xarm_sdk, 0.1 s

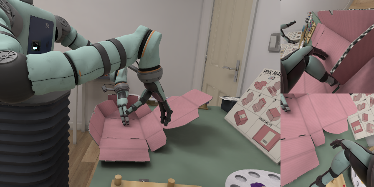R 506 -262 926, -29 -18 -94, 80 50 -34, 81, tips 13 -25 95, 18 103 95, 3 104 96. L 429 23 820, 25 3 -97, -13 99 0, 70, tips 13 2 104, 18 -80 106, 3 -80 105. Base. Camera 480 -812 1117, 1 98 -21, 100 1 8
right.set_servo_cartesian([505.8, -262.2, 925.5, -160.3, -0.3, 122.3])
right.set_gripper_position(850)
right.move_thumb(13.0, -24.6, 95.1)
right.move_index(17.7, 102.8, 95.2)
right.move_middle(3.2, 103.8, 96.5)
left.set_servo_cartesian([429.2, 22.7, 820.2, -180.0, 14.6, -172.3])
left.set_gripper_position(733)
left.move_thumb(12.5, 1.7, 104.4)
left.move_index(17.7, -80.5, 105.7)
left.move_middle(3.2, -80.4, 105.2)
base.move(0.0, 0.0, 0.0)

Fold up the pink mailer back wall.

right.set_servo_cartesian([497.9, -266.6, 905.4, -160.0, 0.1, 117.4])
right.move_thumb(12.6, -24.1, 94.4)
right.move_index(17.5, 103.1, 95.6)
right.move_middle(3.8, 103.4, 97.1)
left.set_servo_cartesian([428.5, 22.4, 810.0, -180.0, 14.7, -172.3])
left.set_gripper_position(742)
left.move_thumb(12.6, 2.1, 104.5)
left.move_index(17.9, -80.4, 105.7)
left.move_middle(3.2, -80.9, 105.2)
base.move(-0.1, -0.1, 0.0)
